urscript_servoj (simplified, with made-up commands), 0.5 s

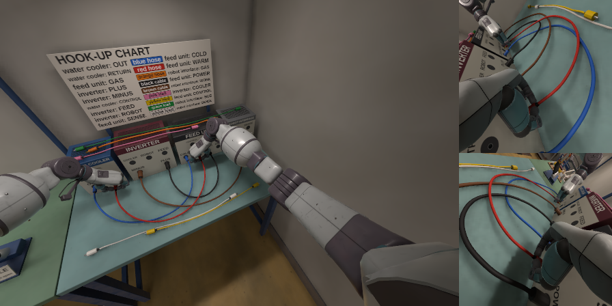R joints 59 11 -41 59 66 -73 -87, 812 8 46, 30 0 -95, -24 97 -7, 0, tips 26 43 133, 28 72 135, 9 55 79. L joints 57 59 -61 82 90 -51 -72, 701 430 45, 24 22 -94, -25 96 16, 1, tips 24 -43 133, 27 -71 136, 9 -57 77. Torso joints 552. Base. Camera 130 -17 736, 70 -15 -69, -21 -98 0
right: servoj([1.0243, 0.1923, -0.7089, 1.0326, 1.1445, -1.2808, -1.5178])
right: rq_move(255)
right: set_thumb([0.026, 0.043, 0.133])
right: set_index([0.028, 0.072, 0.135])
right: set_middle([0.009, 0.055, 0.079])
left: servoj([0.9899, 1.0370, -1.0696, 1.4380, 1.5696, -0.8824, -1.2524])
left: rq_move(253)
left: set_thumb([0.024, -0.043, 0.133])
left: set_index([0.027, -0.071, 0.136])
left: set_middle([0.009, -0.057, 0.077])
set_torso([0.552])
set_base([0.000, 0.000, 0.0000])

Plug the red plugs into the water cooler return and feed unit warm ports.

right: servoj([1.0342, 0.1762, -0.7106, 1.0003, 1.1429, -1.2716, -1.5303])
right: set_thumb([0.029, 0.062, 0.123])
right: set_index([0.031, 0.053, 0.123])
right: set_middle([0.009, 0.055, 0.078])
left: servoj([0.9969, 1.0225, -1.0679, 1.4175, 1.5688, -0.8892, -1.2601])
left: rq_move(255)
left: set_thumb([0.026, -0.052, 0.129])
left: set_index([0.029, -0.062, 0.130])
left: set_middle([0.009, -0.056, 0.077])
set_base([0.000, 0.000, 0.0002])
